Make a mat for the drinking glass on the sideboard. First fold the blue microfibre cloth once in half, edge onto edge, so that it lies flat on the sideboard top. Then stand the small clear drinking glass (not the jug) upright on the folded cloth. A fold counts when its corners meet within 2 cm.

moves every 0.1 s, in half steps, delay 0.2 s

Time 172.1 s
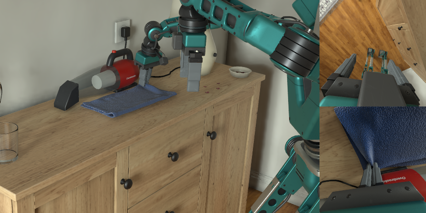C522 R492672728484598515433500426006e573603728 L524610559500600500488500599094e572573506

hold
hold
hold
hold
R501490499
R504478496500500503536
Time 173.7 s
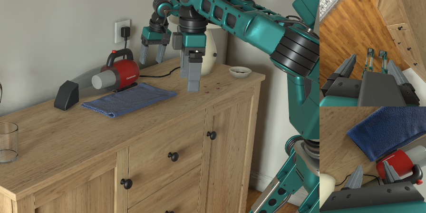C522 R498648725483597515414493450060e580597731 L524610559500600500488500599094e572573506

R499500499500500500500
hold
hold
R497498500496502501496 L505498485
R493494498489508502500 L512498466
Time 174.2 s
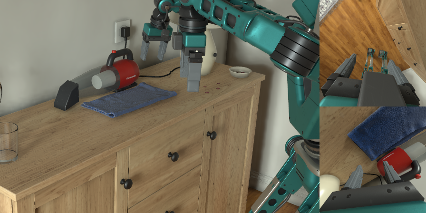C522 R500645724483597515411491456060e580597732 L524610559500600500488500599094e572573506

R489490497480512502500 L522496444e535504461
R486486497473516503500 L529494426e548506452
R486484497470518506500 L532494418
R485482495470520506500 L532494415
R483482497469520505500 L531492413
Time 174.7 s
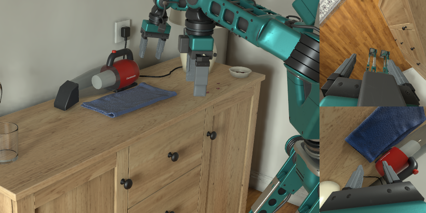C522 R497643724482598503407484466056e580597731 L528609547500600500488500599094e579574498

R483482497469518505500 L531494413
R483484497472518505500 L532494415
R482484498472520505500 L532494415e552516470
R479484498469520505500 L531492413e552516473
R476486498469518505500 L532492415e547518477
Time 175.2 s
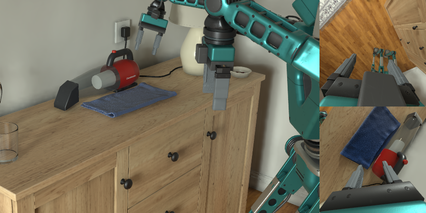C522 R493638723475594478405472490056e579597731 L537607523500600501488499599094e594580486

R472492499470518506500 L531494416e549512482
R470494501470520506500 L529494420e548500487
R469494502469520505500 L525494438e537496493
R467492503469518505500 L517498459e524496496
R467494503472518505500 L506500480e510496499
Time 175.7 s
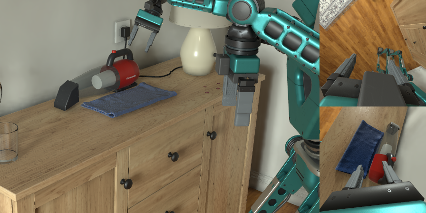C522 R486635723464583457407468517056e577598730 L545605500500600501488499599094e608583479

R469494502472520505500
R469494502470520506500 L500500500
R467494503470518506500
R469492505470518506500
R470492503472518505500
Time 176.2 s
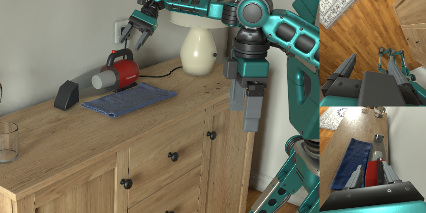C522 R477633724450566443414472543056e572601727 L547605494500600500488500599094e611583479

R476494504479514504500
R483496502486510502500
hold
R499498501497502500500
hold
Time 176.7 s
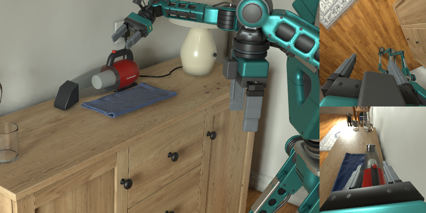C522 R470631725440550438422480560056e568604725 L547605494500600500488500599094e611583479

hold
R499510501
R497522503
R494536503
R493546504
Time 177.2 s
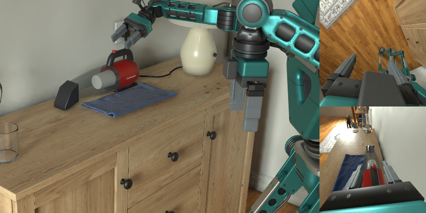C522 R469632725439549438423481561056e568605725 L547605494500600500488500599094e611583479

R493546504
R494538505
R496526504
R499516501
R500508500
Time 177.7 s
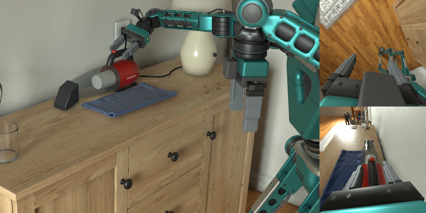C522 R468643726439549438423481561056e563610720 L547605494500600500488500599094e611583479

hold
hold
R500500500501498501460
R500500500501498501460
R500500500500500500460
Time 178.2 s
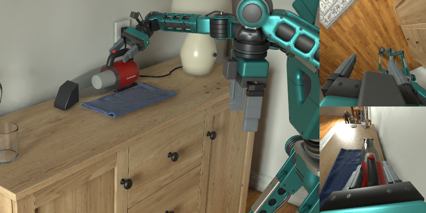C522 R467645726439549438423481561056e561611719 L547605494500600500488500599094e611583479

R500500500500500500460
R500500500500500500460
R500500500500500500464
hold
hold
